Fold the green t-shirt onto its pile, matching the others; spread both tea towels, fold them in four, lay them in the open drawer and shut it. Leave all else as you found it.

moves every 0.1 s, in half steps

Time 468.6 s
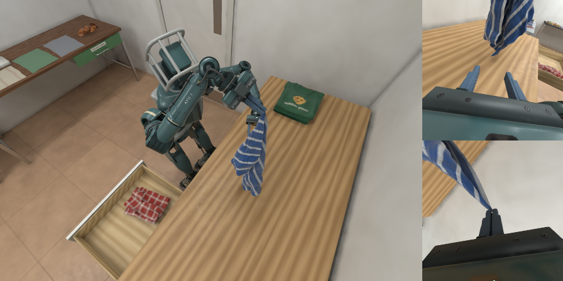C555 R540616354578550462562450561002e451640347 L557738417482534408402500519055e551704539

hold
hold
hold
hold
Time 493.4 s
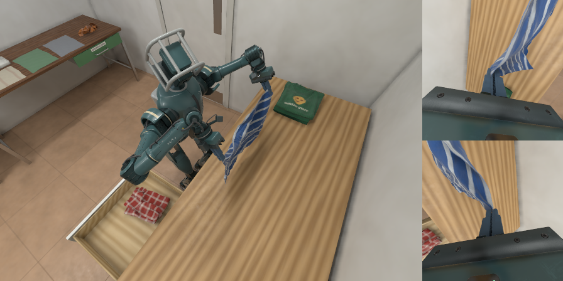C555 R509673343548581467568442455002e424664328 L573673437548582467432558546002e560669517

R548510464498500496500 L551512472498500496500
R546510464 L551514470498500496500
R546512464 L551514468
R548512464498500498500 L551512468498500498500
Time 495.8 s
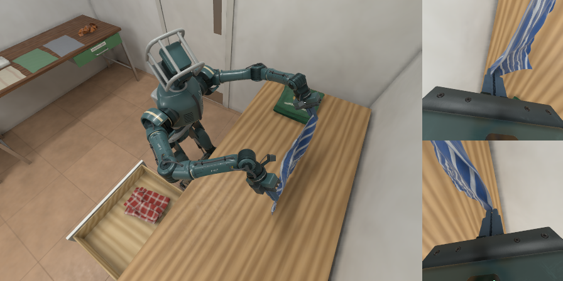C555 R557687306555574462562433459002e456671332 L625688406555574462438567542002e565677489

hold
hold
hold
hold
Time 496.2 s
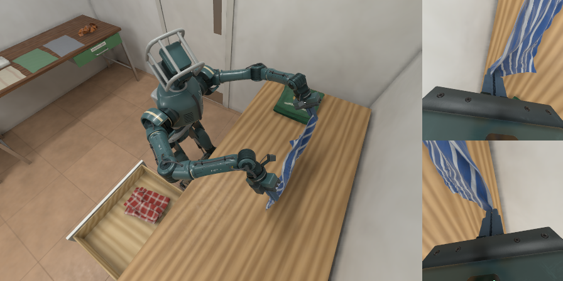C555 R557687306555574462562433459002e456671332 L625688406555574462438567542002e565677489

hold
hold
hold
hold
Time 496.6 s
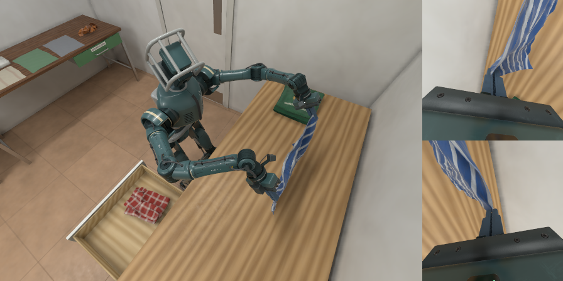C555 R557687306555574462562433459002e456671332 L625688407555574462438567542002e565677489

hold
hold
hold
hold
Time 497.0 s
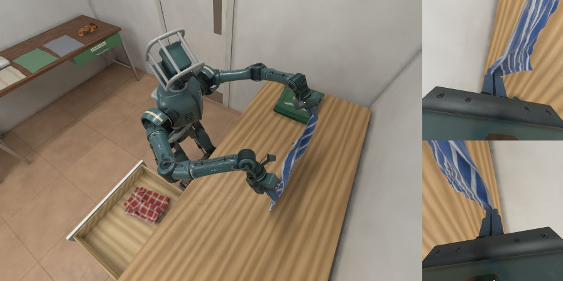C555 R557687306555574462562433459002e456671332 L625688407555574462438567542002e565677489

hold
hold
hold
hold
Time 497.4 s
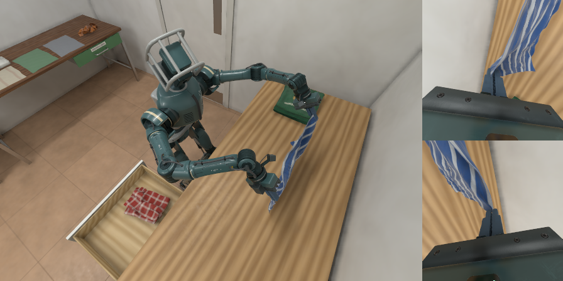C555 R557687306555574462562433459002e456671332 L625688407555574462438567542002e565677489

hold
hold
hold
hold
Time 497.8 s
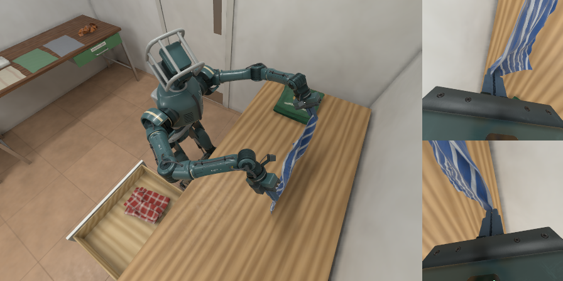C555 R557687306555574462562433459002e456671332 L625688407555574462438567542002e565677489

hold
R490516502e484502493 L494516508
R482530505500502498500e475506487 L489532515
R476538507 L487542519
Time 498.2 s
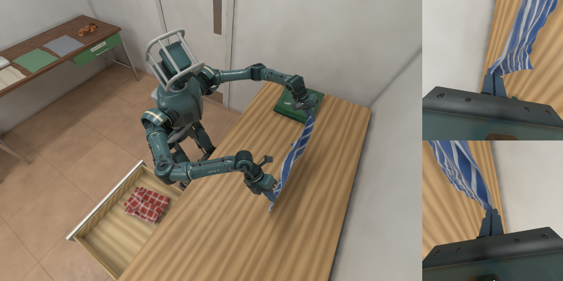C555 R555691307556574462561433458002e453672331 L624692408555574462438567541002e565679492

R476538507 L485538519
R472540511 L479540521
R469540517 L473540523
R465538522 L469540525e500514542
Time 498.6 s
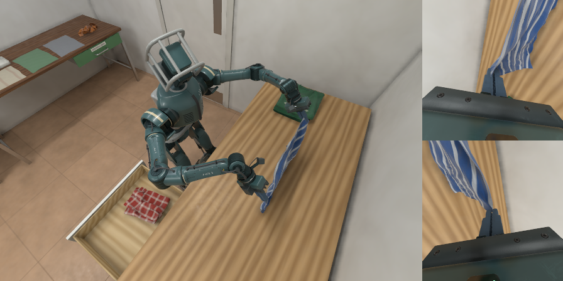C555 R549699310556574462561432458002e446676328 L619700413555574462439567541002e566684500

R463540522 L467540525
R463542524 L465542526
R463542526 L465544526502500500500
R463544526 L465544526
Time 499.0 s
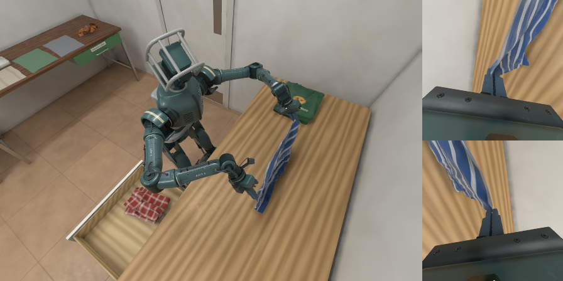C555 R541708315556574462561433458002e438679325 L612709418556574463439567542002e565687509

R461544526 L461544528
R461542526 L461544528
R463542528 L463544526
R465542526502500502500 L465544524
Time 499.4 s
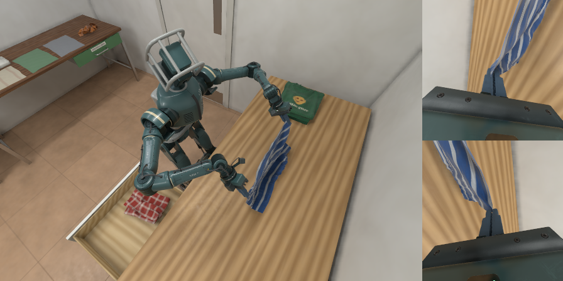C555 R533717320556574462561433458002e431683324 L604718424556574463439567542002e563691516

R465544524 L465544524502500502500
R465542524502500502500 L465542526
R465542524502500502500 L465542526502500504500
R465542524e476506501 L465544524
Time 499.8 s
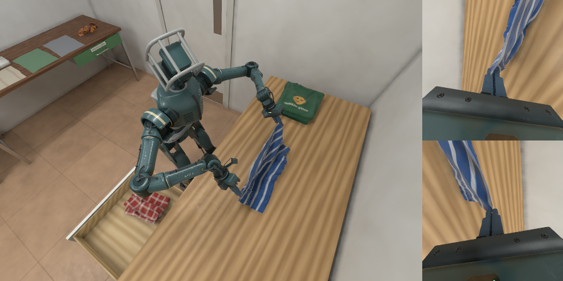C555 R526726325555575463562434457002e425687323 L596727429554576463437565542002e561694522

R465542524502500502500 L467542523
R465542524502500502500 L467542523502500502500
R465542526502500504500 L467542523
R465542526 L467544523502500504500
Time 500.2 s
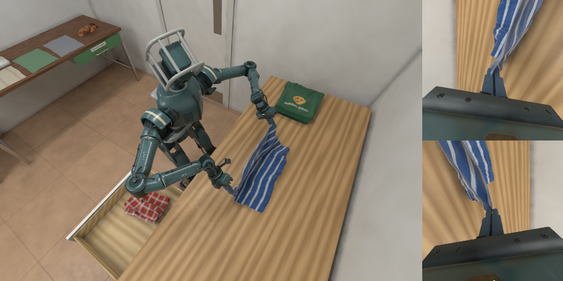C555 R519734330553577464563436457002e419689324 L589736433554576464437564543002e559697528

R467542523502500504500 L465544526
R465542524 L465542526502500504500
R465540524502500504500 L465542524
R465542524 L467542523504502504500
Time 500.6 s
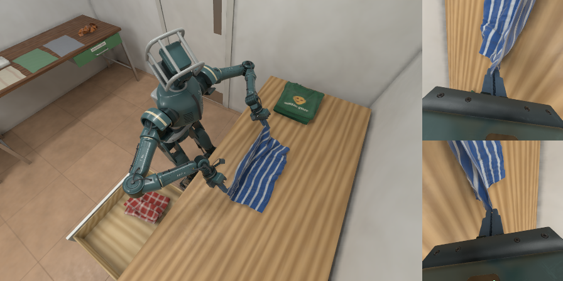C555 R512742334552578465564437456002e415691324 L583743438552578465435563543002e556699532

R467542523502500504500 L467542523
R467542523 L467542523502500502500
R465544526504500504500 L465544526502500502500
R465542526 L465542526502500504500
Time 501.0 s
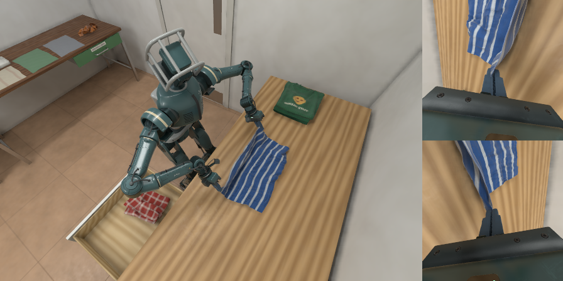C555 R504752340550580467566440455002e411694325 L574753443550580466434560545002e554701536

R465540524502502504500 L465540524504500504500
R463540526502500504500 L465542524504500504500
R463540526504500504500 L465542524504500504500
R465540524504500504500 L465540526502500504500
